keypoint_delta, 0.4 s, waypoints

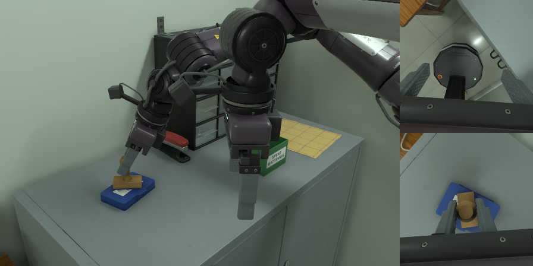R -158 407 689, -47 88 -1, -2 0 100, 27. L 64 291 442, 0 100 0, -2 0 100, 110. Camera 482, 1 43 90, 100 -2 0

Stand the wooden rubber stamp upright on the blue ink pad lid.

R499502500501499472500499528 L499500500500500500500501500
